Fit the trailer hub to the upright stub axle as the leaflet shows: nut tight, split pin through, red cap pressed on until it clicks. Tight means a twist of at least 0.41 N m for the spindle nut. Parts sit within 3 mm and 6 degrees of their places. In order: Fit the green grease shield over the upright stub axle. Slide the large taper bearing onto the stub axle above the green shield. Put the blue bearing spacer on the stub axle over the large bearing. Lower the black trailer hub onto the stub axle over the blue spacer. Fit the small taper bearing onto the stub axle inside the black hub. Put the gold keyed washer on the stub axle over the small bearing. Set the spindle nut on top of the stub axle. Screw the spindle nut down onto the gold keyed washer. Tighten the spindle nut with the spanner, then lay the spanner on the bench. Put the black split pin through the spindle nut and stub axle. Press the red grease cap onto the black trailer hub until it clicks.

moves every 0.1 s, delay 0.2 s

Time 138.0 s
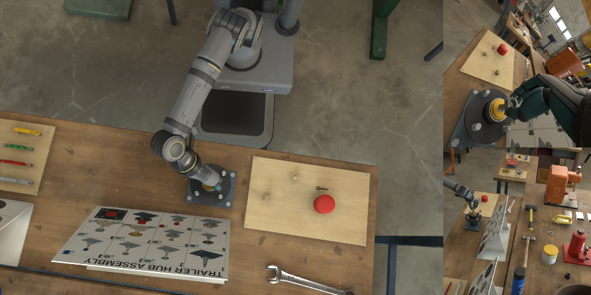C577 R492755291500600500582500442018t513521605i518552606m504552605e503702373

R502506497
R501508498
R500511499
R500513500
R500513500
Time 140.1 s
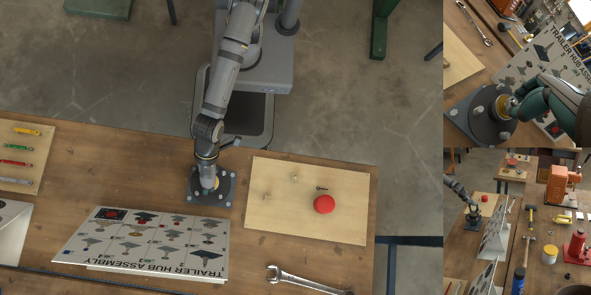C577 R492763291500600501482501402017t512522604i516553606m504552605e516693388

R498500501500567502500
R498500501500567503500
R498500501500562503500
R499500501500555502500
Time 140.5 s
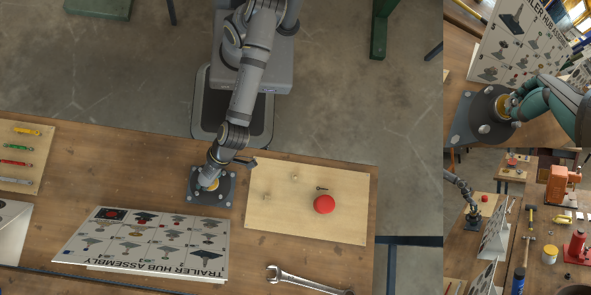C577 R491763291502600500424502435017t513522604i516553606m504552605e527696383

R499501501500546501500
R499501501500538501500t502518495i501485495
R499501501501525501500t501507499i500494499m500499500
R499501501501514501500t500499500i499500500m500501500
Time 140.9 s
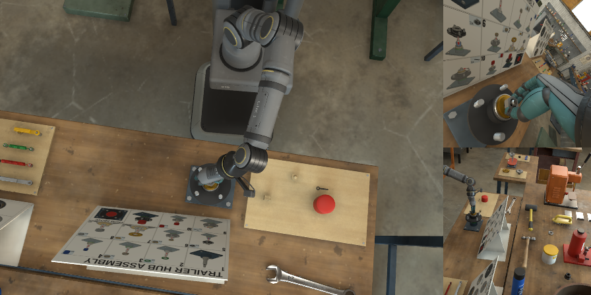C577 R491763291500600499400500493017t513522604i516552606m504551605e536705371

Rt501499500i499501500
Rt501499500i499502500m500502500
R499500500t501498500i500502500m500503500
Rt500496500i500506499m500507500
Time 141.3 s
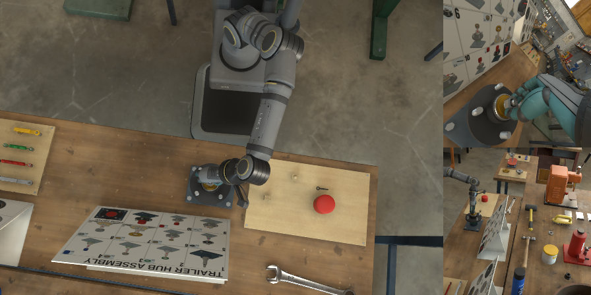C577 R491763291499600500401499515021t512520605i516554606m504552605e537710366

Rt500493500i501508499m500508500
Rt500496500
Rt500500499i501503500
Rt500502500
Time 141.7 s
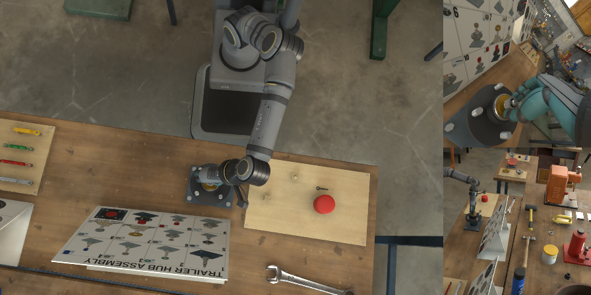C577 R491763291499600500401499516030t513516605i516559606m504559605e537710366

Rt500502500
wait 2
R501499499500492499500
R502498498500483499500
R502498498500467500500
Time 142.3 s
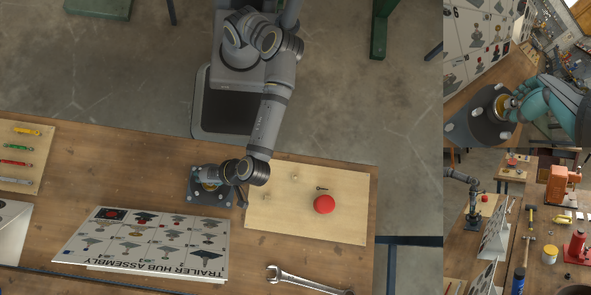C577 R491763291499600500401499515033t513516604i517562606m504562605e537710366

R501498499500453500500
R501499500500441500500
R501500501500434499500
R501500501500433500500
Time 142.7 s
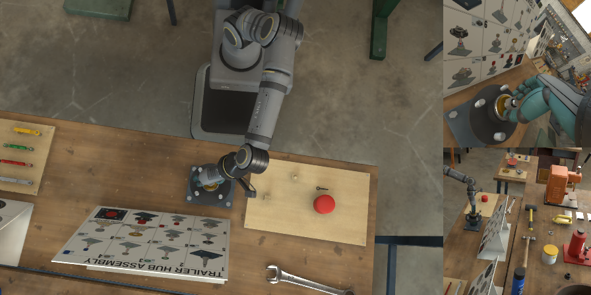C577 R492763291500600500402500478033t513516604i517562606m504562605e535704372

R501500501499435500500
R500499501499437500500
R499498500499439500500
R497498500499439500500e467498503
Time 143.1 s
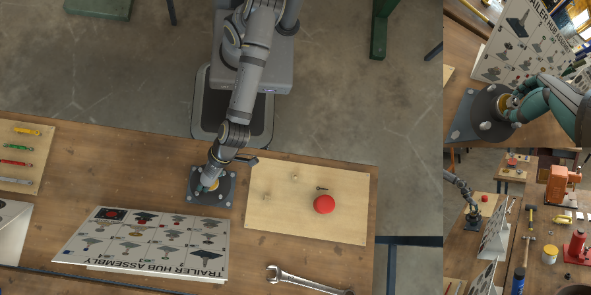C577 R493763291500600502443501418033t513516604i517562606m504562605e524695386

R498497499498437499500
R498497499498434498500
R499497498498431497500
R499498498498429497500
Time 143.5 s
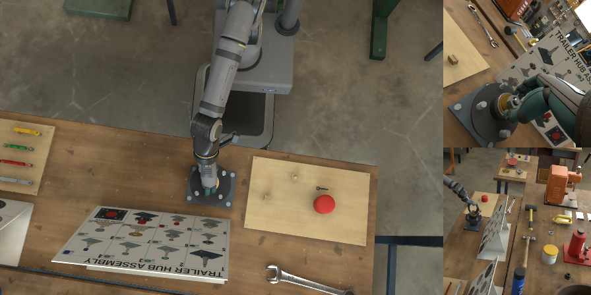C577 R492763292498600502508502400033t513516604i517562606m504562605e514693388

R499498498499428497500
R499499499499430498500t500504500i500495500m500496500
R499500500500438498500t500505500i500494500m500495500
R498500501500455498500t500505500i500494500m500495500
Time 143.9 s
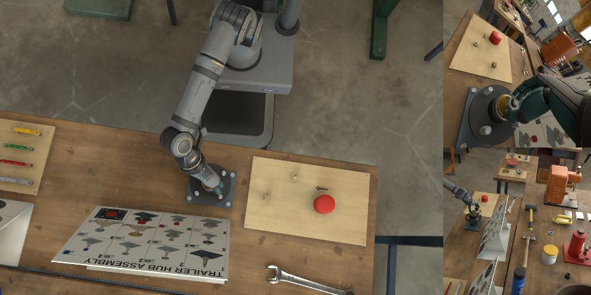C577 R492763291498600500576501435033t513516604i517562606m504562605e504699377

R498500501501487498500t500499500i500494500m500494500
R499500501501520499500i500494500m500494500
R501500501501549500500i500499500m500494500
R500500501500566500500t500502500i500497499m500499499
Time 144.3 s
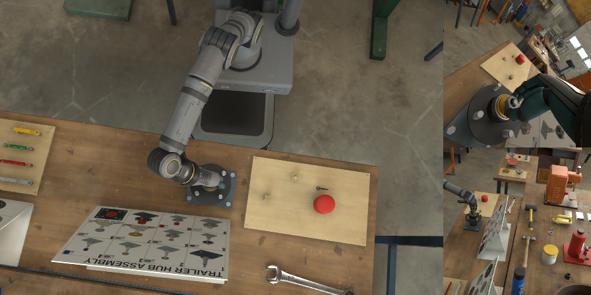C577 R492763291500600499597500474023t513520605i517556606m504556606e497709366

R499500501500576500500t500510498i500493497m500497498
R498500501499577500500t501518496i500488496m500495497
R498499501499571500500t502520494i499486495m500493497
R498499501499564500500m500492497
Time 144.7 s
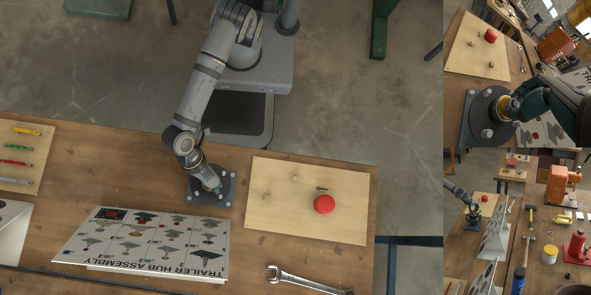C577 R493763291499600501564501423020t513520604i518553605m504553605e505699378

R498499500499558500500t502516495
R498499500499555500500t501515495i499486495m501491496
R498499500499554500500i499485495
R498499501499557501500
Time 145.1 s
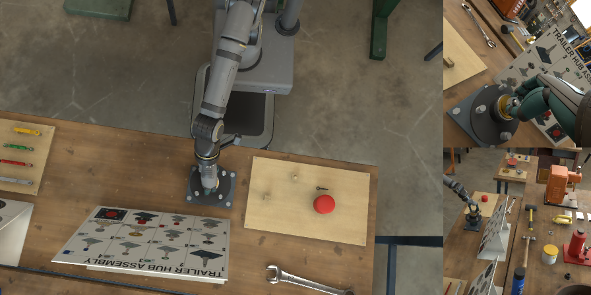C577 R493763291500600502487502401017t514524604i518553605m503554605e513693388

R498499501499565501500
R498499501499573502500e536518467
R498498501499578502500
R498498501500579503500
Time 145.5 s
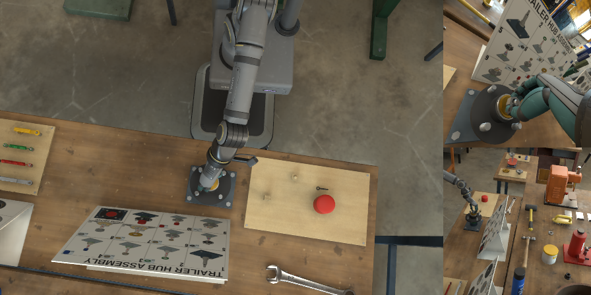C577 R492763290502600501430502429017t514524604i518553605m504554605e520694386

R499498502500576502500
R500499502501568502500t499510497i500492497m500495498
R501499502500554501500t500502500i500499500m500499500
R502499502501534500500t501500500i500502500m500501500
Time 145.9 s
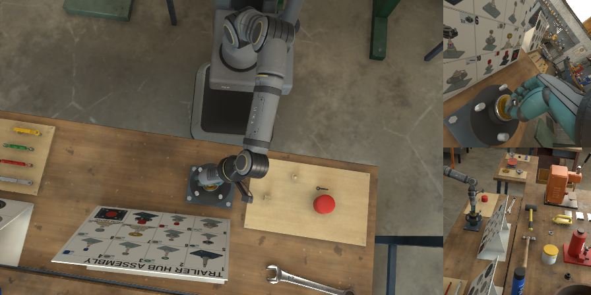C577 R491763290500600500400500508017t514523604i517552605m504553605e530704371

R502499502500510500500t500499500i500502500m500502500
R501499501500485500500t500499500i499502500m500502500
R500499501500462500500t500498500i499502500m500502500
R500499500500444500500t499494500i499507500m500506500
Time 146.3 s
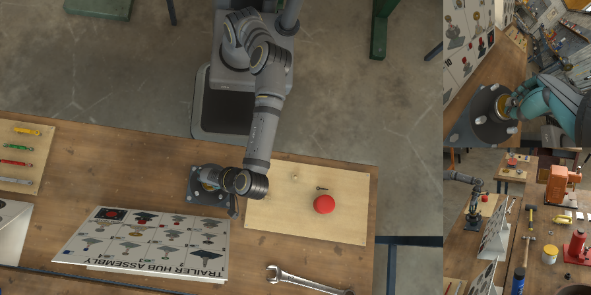C577 R492763291500600500409500542021t515522604i518556606m504556605e530715359

R500500501500431500500i500507499
R501501501500424500500t498496500i500504499
R502501501500420500500t499499500
R503500501500421500500
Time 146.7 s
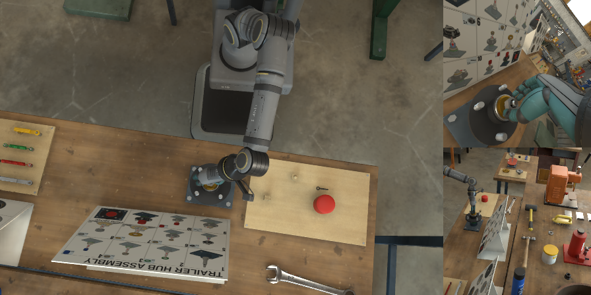C577 R491763291500600500401500484032t514516604i517562605m504561605e530703371

R502500501499428500500
R501499501498435501500e468490522
R499498500498439501500
R498497500498441501500e467500503
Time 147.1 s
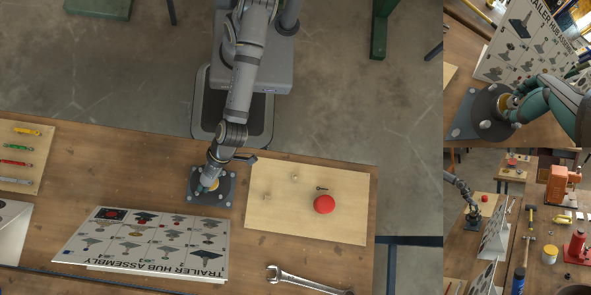C577 R493764291501600502446502416033t513516604i517562605m504562605e520694386

R498497499498440500500
R499497499498435499500
R500497498498428498500
R500497498497422498500
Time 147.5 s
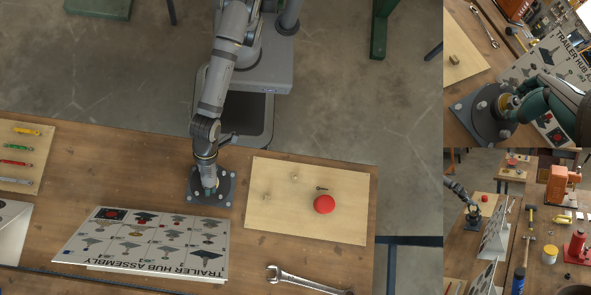C577 R492764292499600503509503400033t513516604i517562605m504562605e511693388

R499498499498420498500t499501501m500498500
R498499500498427498500t499505501i501496501m500495500
R497500501499437498500t500505500m500495500
R498501501499457499500t500506500i500495500m500495500
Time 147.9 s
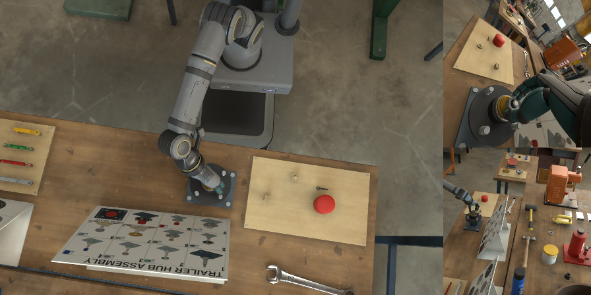C577 R492763291499600501580501440032t513516605i517562605m504561605e499700378

R499501501500476499500t500506500i500493500m500495500
Rt500501500i500494500m500495500
Ri500494500m500499500
R500500500500499500500t500509498i500496499m500498499
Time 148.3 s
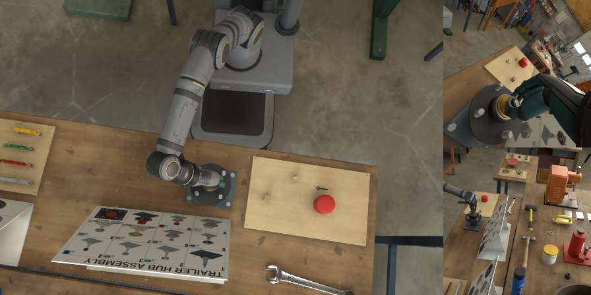C577 R492763291500600500598500483022t513521605i518556606m504555606e492712367

Rt501518495i499493497m500496498
R499500500500506500500t502524492i499488495m500493497
R500500500500520500500
R501499499500538500500t500516495i500491497m500494498
